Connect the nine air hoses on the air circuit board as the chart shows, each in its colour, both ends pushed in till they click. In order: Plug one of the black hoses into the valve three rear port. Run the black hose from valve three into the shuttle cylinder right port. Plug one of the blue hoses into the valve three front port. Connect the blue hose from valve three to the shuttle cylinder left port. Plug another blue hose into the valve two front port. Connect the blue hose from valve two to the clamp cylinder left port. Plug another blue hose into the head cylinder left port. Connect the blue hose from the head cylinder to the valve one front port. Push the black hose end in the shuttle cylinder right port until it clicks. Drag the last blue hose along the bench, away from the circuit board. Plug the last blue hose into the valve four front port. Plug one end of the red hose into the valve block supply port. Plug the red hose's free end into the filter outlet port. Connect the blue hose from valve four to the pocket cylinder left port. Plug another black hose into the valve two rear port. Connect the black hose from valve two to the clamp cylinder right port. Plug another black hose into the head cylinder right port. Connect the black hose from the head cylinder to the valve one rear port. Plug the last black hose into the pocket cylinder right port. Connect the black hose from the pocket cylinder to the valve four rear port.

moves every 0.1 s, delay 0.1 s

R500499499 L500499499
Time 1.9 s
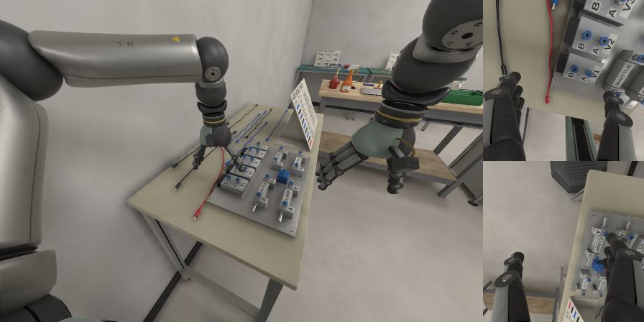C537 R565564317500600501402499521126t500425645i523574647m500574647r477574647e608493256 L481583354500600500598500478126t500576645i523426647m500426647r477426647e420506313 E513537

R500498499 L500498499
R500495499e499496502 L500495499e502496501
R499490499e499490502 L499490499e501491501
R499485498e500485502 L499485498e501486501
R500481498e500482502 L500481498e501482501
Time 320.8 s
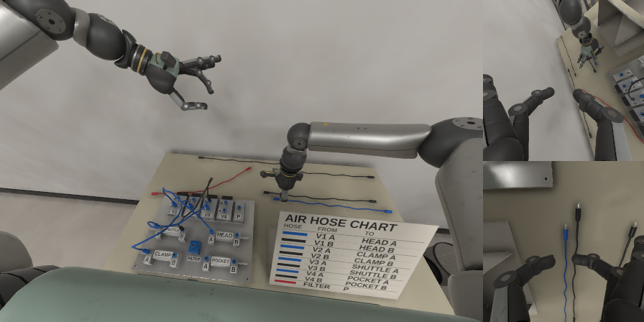C549 R540652339501600506507494600023t500479629i523603629m500520631r477601631e602552306 L475557360578562513464561429029t500524645i523397629m500478647r477399630e374536291 E506549

R499514499
R501507499
hold
hold
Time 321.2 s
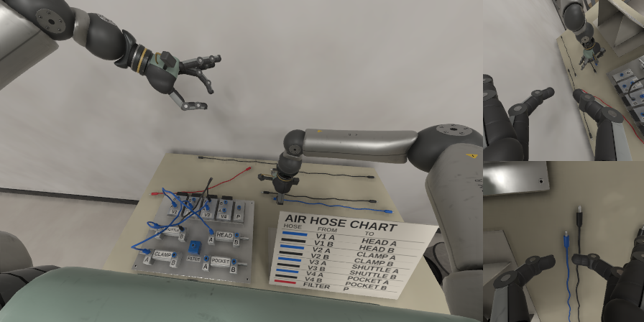C549 R539657340501600506509494599023t500479629i523603629m500520631r477601631e600556307 L475557360578562513464561429029t500524645i523397629m500478647r477399630e373536291 E506549

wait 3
R502499499
R503499499
R502500499
hold
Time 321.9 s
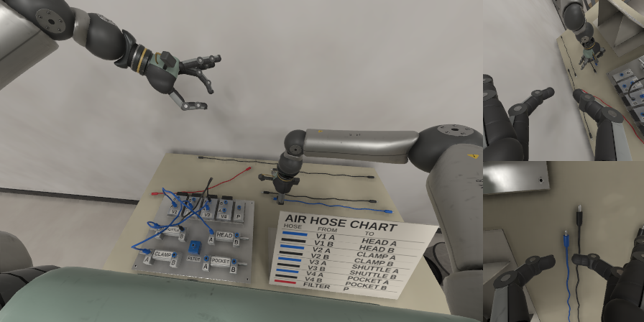C549 R540657340501600506509494599023t500479629i523603629m500520631r477601631e600556307 L475557360578562513464561429029t500524645i523397629m500478647r477399630e373536291 E506549

hold
R500504500
R500510502500501500500
R499518504500502500500
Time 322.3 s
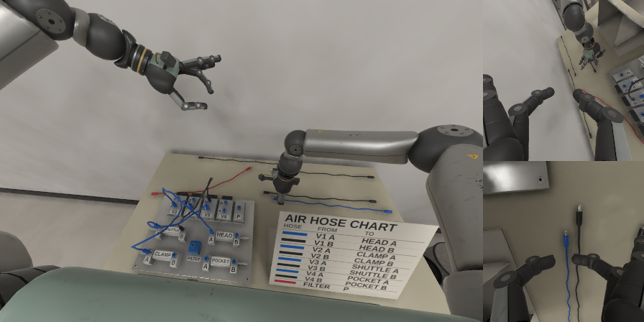C549 R540657340501600506509494599023t500479629i523603629m500520631r477601631e600557307 L475557360578562513464561429029t500524645i523397629m500478647r477399630e373536291 E506549

R499524506501502500500
R499524505
R500521503500501500500
R500517500e493508502
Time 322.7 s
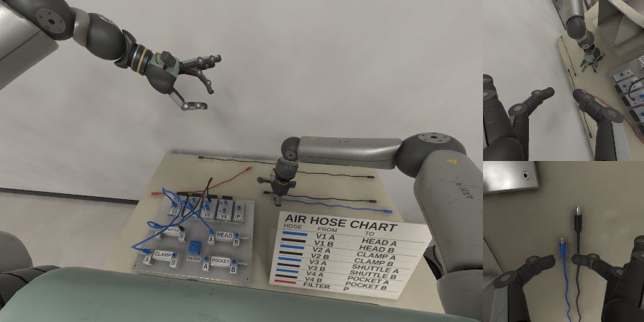C549 R539667342501600506511493599023t500479629i523603629m500520631r477601631e597563307 L475557360578562513464561429029t500524645i523397629m500478647r477399630e373536291 E506549

R501514499
R501509499
R500506499t500502500m500498500r500502498
R500503499501500501500t500505500m500494500
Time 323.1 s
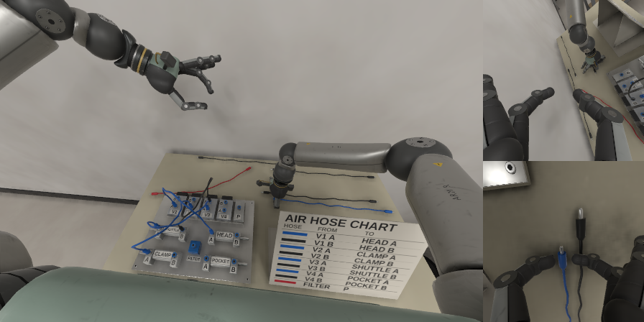C549 R539673343502600506512494599023t500479629i523603629m500520631r477601631e595566308 L475557360578562513464561429029t500524645i523397629m500478647r477399630e373536291 E506549

hold
R501500499t500504500m500494500
R501500499t500503500m500494500
Rt500503500m500494500
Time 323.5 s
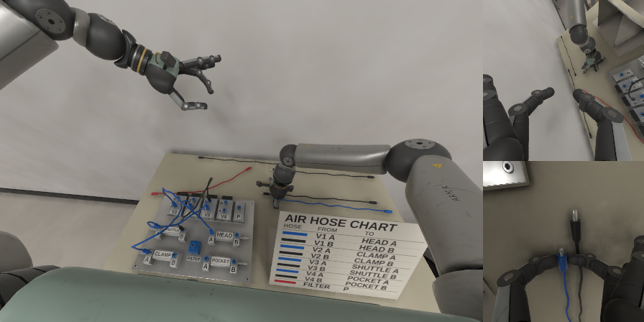C549 R539674343501600507512493599014t500483629i523603629m500514631r477600632e595566308 L475557360578562513464561429029t500524645i523397629m500478647r477399630e373536291 E506549

Rt500503500m500494500
Rt500502498m500495497
Rt500509495i500495504m500486491r500500499
Rt500514490i500494505m500477483r500497502
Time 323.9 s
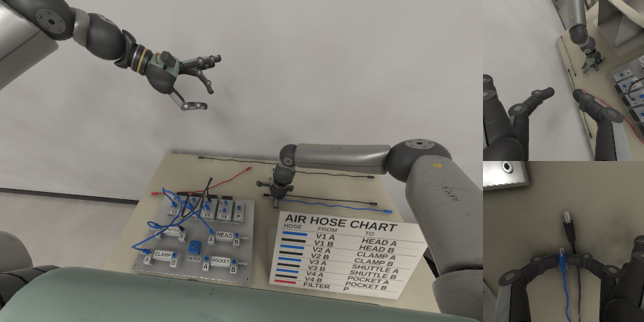C549 R539674343501600507512493599008t500485630i523603629m500511632r477600632e595566308 L475557360578562513464561429029t500524645i523397629m500478647r477399630e373536291 E506549

Rt500516489i500494505m500476482r500494504
Rt500515490i500494505r500495504
Ri500494505r500497502
Ri500493505r500498501
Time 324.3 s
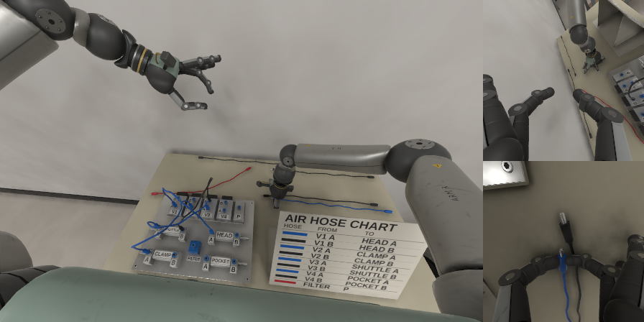C549 R539675343501600507512493599005t500486628i523596634m500509630r477591638e595566308 L475557360578562513464561429029t500524645i523397629m500478647r477399630e373536291 E506549

R501499498i500493504m500476483
R501497499i500493504r500496503
R501493499t500515491i500493504r500494504
R501487499i500493504r500495503
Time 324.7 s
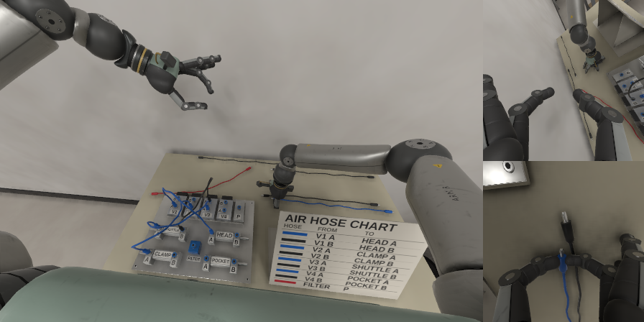C549 R539674343501600507512493599005t500486628i523589639m500509630r477590639e596566308 L475557360578562513464561429029t500524645i523397629m500478647r477399630e373536291 E506549

R500478499i500493504r500499500
R500470500i500493503r500500499
R500467500501497498500r500498501
R498466502503492497500r500495502e497475504
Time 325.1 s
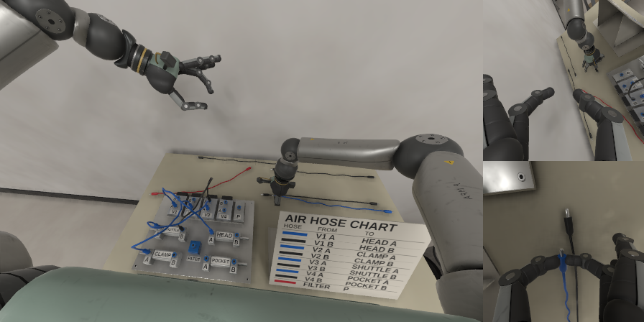C549 R539666343501600507512493599005t500487628i523581644m500509630r477586642e597562307 L475557360578562513464561429029t500524645i523397629m500478647r477399630e373536291 E506549

R496469504504486495500r500494503e491476506
R495474507506481493500e486480507
R493477508507477491500r500496502
R493479508507476490500
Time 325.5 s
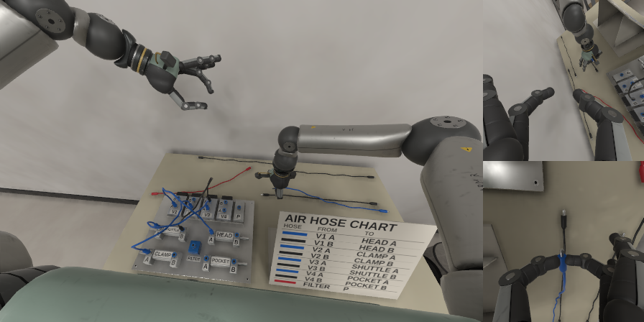C549 R537653345506599514492486599005t500487628i523578645m500509630r477580644e595552309 L475557360578562513464561429029t500524645i523397629m500478647r477399630e373536291 E506549

R494479509507476489500e478472507
R494480508507475489500e476469506
R494479508507476488500e479475504
R493479508507476488500e481482503
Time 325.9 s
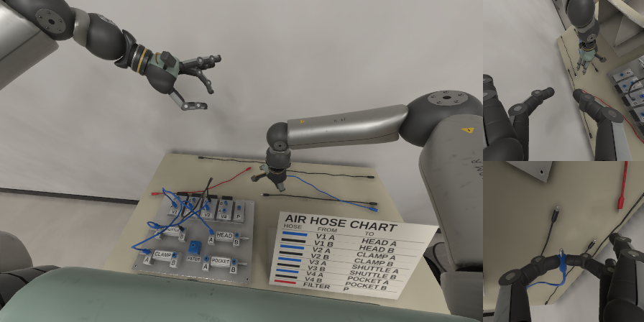C549 R534644350514595529454480587005t500487628i523578645m500509630r477578645e587541312 L475557360578562513464561429029t500524645i523397629m500478647r477399630e373536291 E506549

R493479509507476487500e482483502
R494480508507477486500e480480501
R494480508507478485500e474471499
R494479508507477485500e473473498
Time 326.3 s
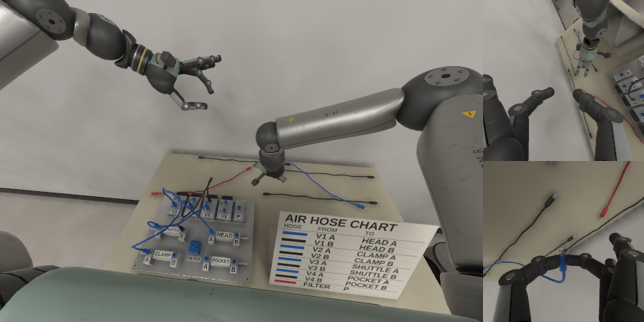C549 R531635354518588544424485563005t500487628i523578645m500509630r477578645e578532312 L475557360578562513464561429029t500524645i523397629m500478647r477399630e373536291 E506549

R494479508506478484500e478481498
R494480508506479484500e480486498
R494480509507479483500e480486497
R494480508507479483500e481486496
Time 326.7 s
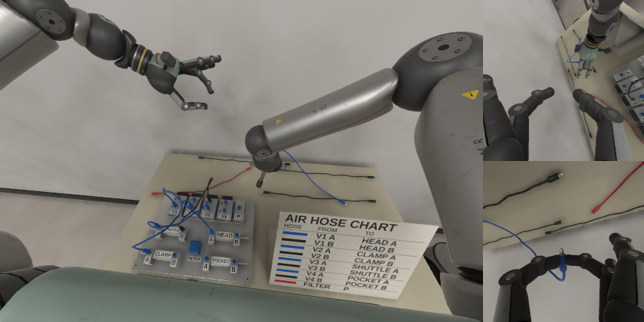C549 R528626358521578559406501533005t500487628i523578645m500509630r477578645e569522311 L475557360578561513464561429029t500524645i523397629m500478647r477399630e374536291 E506549

R494480508507479482500
R494479508507480481500
R494480508507481480500
R494480509507481480500
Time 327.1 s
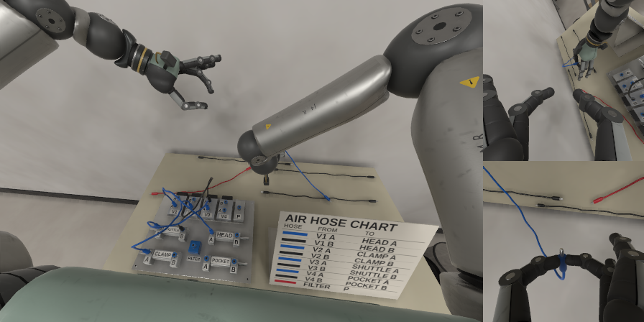C549 R525617363520565573403525504005t500487628i523578645m500509630r477578645e560516309 L475557360578562513464561429029t500524645i523397629m500478647r477399630e374535291 E506549

R494480509507482480500
R495480508507483479500e482489494
R494480508507483479500e482489493
R494479509508483478500e487493495
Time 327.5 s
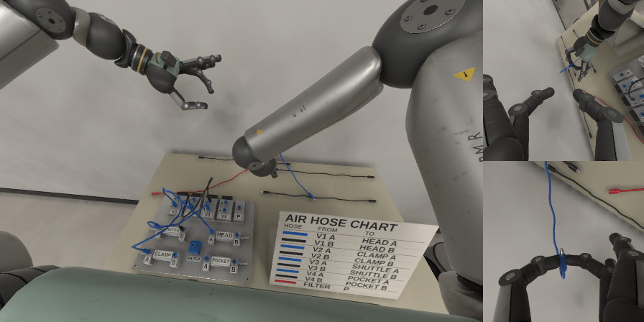C549 R522608367516551584418554483005t500487628i523578645m500509630r477578645e553511307 L475557360578562513464561429029t500524645i523397629m500478647r477399630e374535291 E506549

R494479509509484478500e490496497
R495481508508485478500
R495481508508486478500
R496482507508487480500e500500500
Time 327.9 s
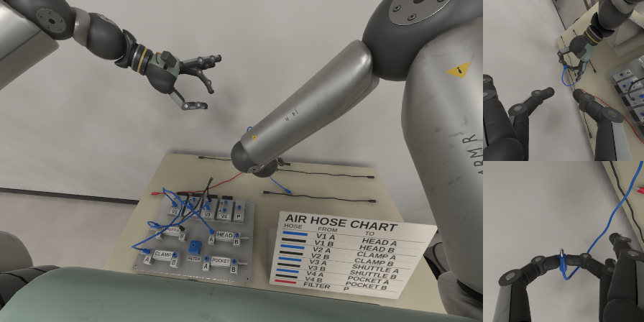C549 R519600372509536593446580474005t500487628i523578645m500509630r477578645e547508304 L475557360578562513464561429029t500524645i523397629m500478647r477399630e374536291 E506549

R496486505507490484500e508503504
R499491503504494490500e505501501
R500495501503496495500
R500497499502498498500
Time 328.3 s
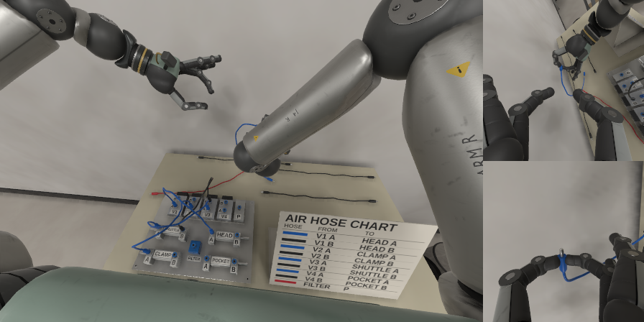C549 R517594375503526597471593476005t500487628i523578645m500509630r477578645e548508304 L475557360578562513464561429029t500524645i523397629m500478647r477399630e374536291 E506549

hold
hold
hold
hold
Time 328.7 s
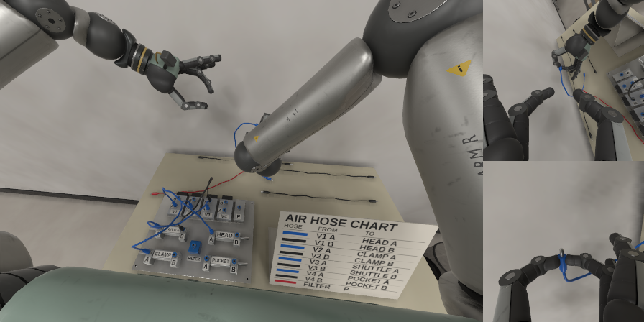C549 R516593375502524597473594477005t500487628i523578645m500509630r477578645e547508304 L475557360578562513464561429029t500524645i523397629m500478647r477399630e374535291 E506549

hold
R502500498
hold
R501499498499500500500
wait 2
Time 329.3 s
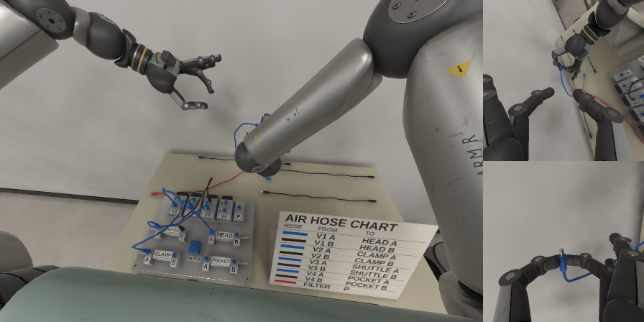C549 R517593375502525597473593477005t500487628i523578645m500509630r477578645e548507304 L475557360578562513464561429029t500524645i523397629m500478647r477399630e374535291 E506549

hold
B499500500
B490501500
B476502500
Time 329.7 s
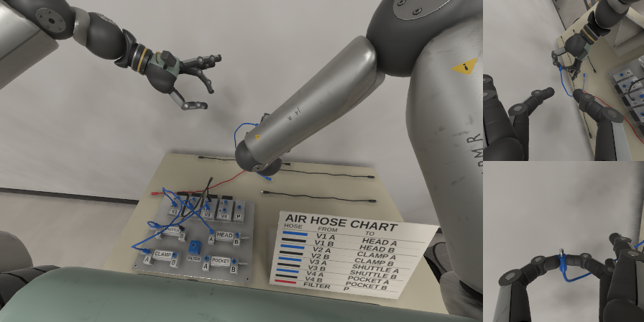C549 R517593375502525597473593476005t500487628i523578645m500509630r477578645e548507304 L475557360578562513464561429029t500524645i523397629m500478647r477399630e374535291 E506549

B460503499
B450503499
B444504500
B445504500
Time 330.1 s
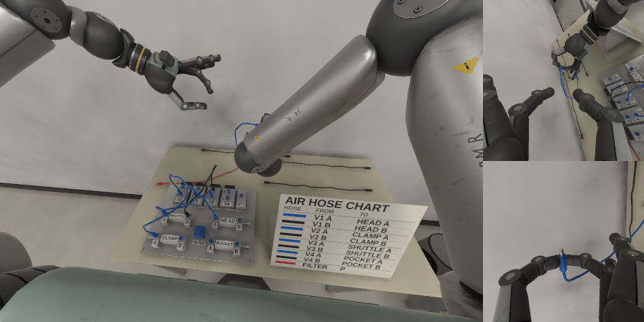C549 R516593374502525597473593476005t500487628i523578645m500509630r477578645e548507305 L475557358578561513464561429029t500524645i523397629m500478647r477399630e374535292 E506549

B452503500
B465502500
B480501500
hold
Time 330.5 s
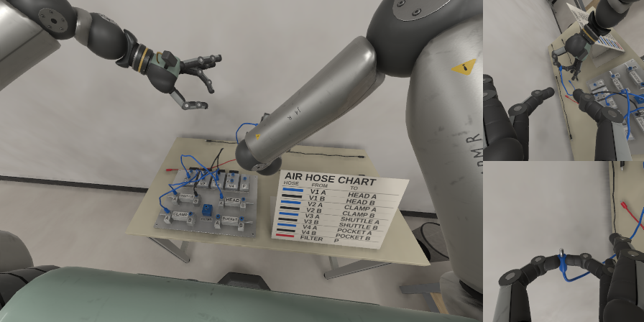C549 R517592376502525597473593477005t500487628i523578645m500509630r477578645e549508308 L475557361578561514464561430029t500524645i523397629m500478647r477399630e375536295 E506549

hold
hold
hold
hold
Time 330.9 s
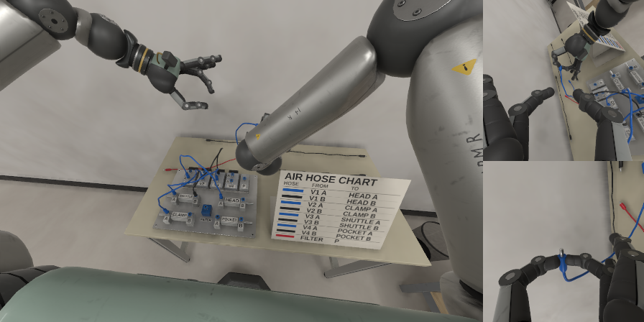C549 R517594375502526597473593476005t500487628i523578645m500509630r477578645e548507303 L475558360578562513464560429029t500524645i523397629m500478647r477399630e374535290 E506549

hold
hold
hold
hold
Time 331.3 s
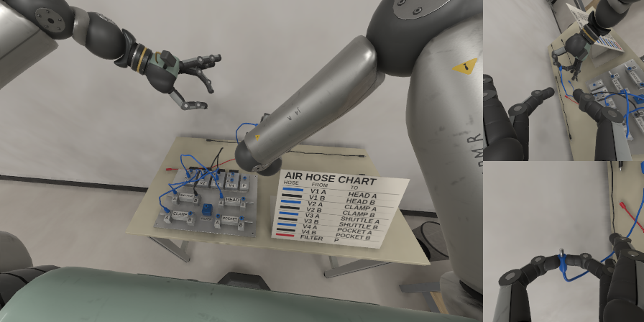C549 R517593375502525597473593476005t500487628i523578645m500509630r477578645e548507304 L475557360578561514464561429029t500524645i523397629m500478647r477399630e374535291 E506549

hold
hold
hold
L504500499497499500500
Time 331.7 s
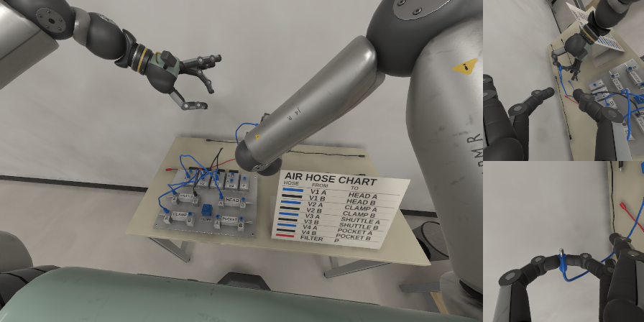C549 R517593375502525597473593476005t500487628i523578645m500509630r477578645e548507303 L475557360578562513464561429029t500524645i523397629m500478647r477399630e374535291 E506549

L507504503493497500500
L513509509488495500500
L517512513483494501500
L521515515479492501500
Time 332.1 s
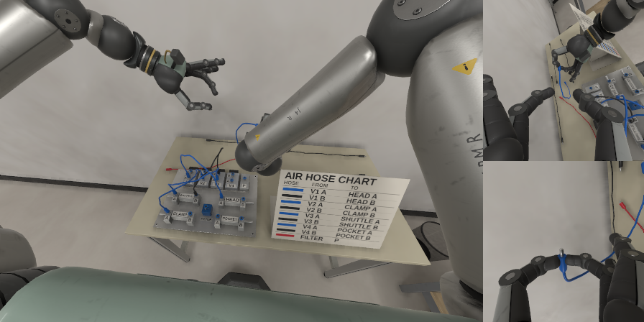C549 R517593375502525597473593476005t500487628i523578645m500509630r477578645e548507304 L478560363577563509468551420029t500524645i523397629m500478647r477399630e377535295 E506549

L522517515477491502500
L523517515476490502500
L523516515476490503500
L522516515477490503500
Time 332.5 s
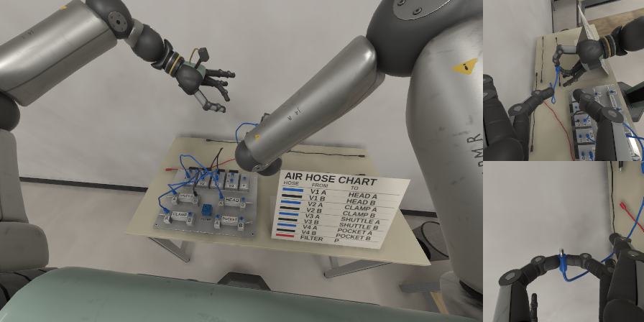C549 R516593375502525597473593476005t500487628i523578645m500509630r477578645e548507304 L487568369575566496479518404029t500524645i523397629m500478647r477399630e389535307 E506549

L522516515478490504500
L522517513480491504500
L524518511482492504500e541497518
L524519505487494503500e532501513
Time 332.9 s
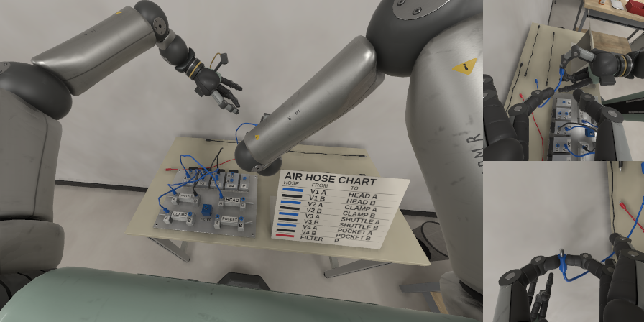C549 R516593375502525597473593476005t500487628i523578645m500509630r477578645e548507303 L496575376573567484493485401029t500524645i523397629m500478647r477399630e406534317 E506549

L523518500493496502500e523509510
L521519495
L520517494
L515513494500500500500
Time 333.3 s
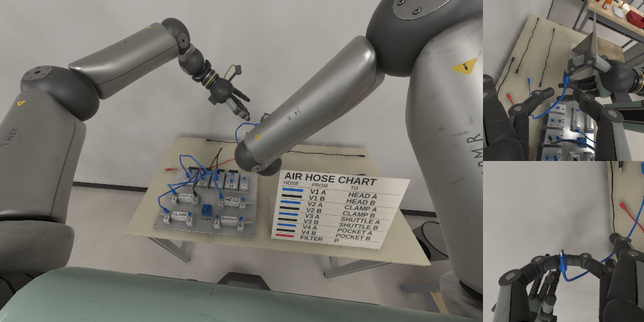C549 R516593375502525597473593476005t500487628i523578645m500509630r477578645e547507303 L506584376572567481498475403029t500524645i523397629m500478647r477399630e416537321 E506549

L510507496
L506503497
hold
hold
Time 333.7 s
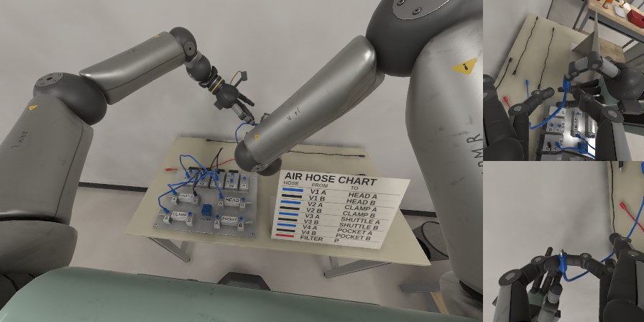C549 R516593375502525597473593476005t500487628i523578645m500509630r477578645e547507303 L509587375572567481498475403029t500524645i523397629m500478647r477399630e417540322 E506549

hold
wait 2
L500499498
hold
hold
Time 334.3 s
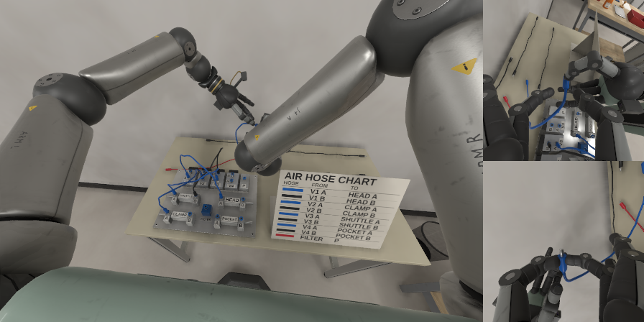C549 R516593375502525597473593476005t500487628i523578645m500509630r477578645e547507303 L509587376572567481498475403029t500524645i523397629m500478647r477399630e417540322 E506549

hold
L504501496
L508504495
L511507494
L512508494
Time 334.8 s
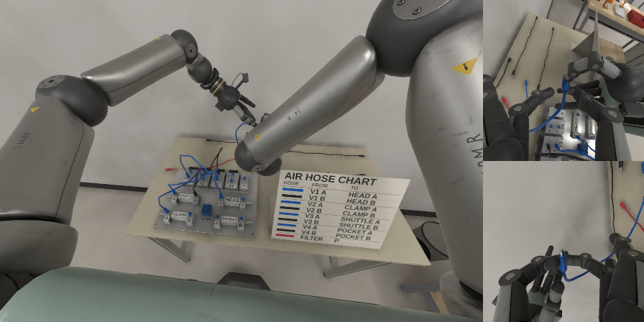C549 R516593375502525597473593476005t500487628i523578645m500509630r477578645e547507303 L511588375572567481498475403029t500524645i523397629m500478647r477399630e417541323 E506549

L510507494
L507504496
hold
L501500498
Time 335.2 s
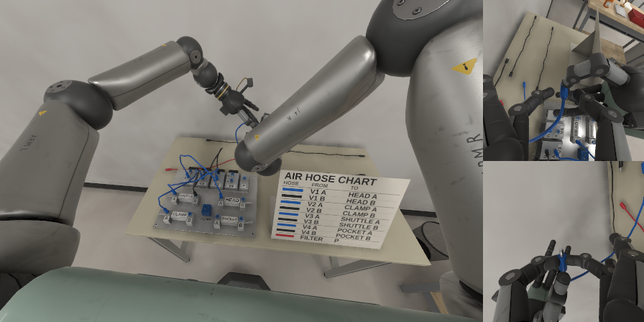C549 R516593375502525597473593476005t500487628i523578645m500509630r477578645e547507303 L514591373572567481498475403029t500524645i523397629m500478647r477399630e418544323 E506549

Lt500497500m500503500
Lt500494500m500506500
hold
Lt500494500m500506500
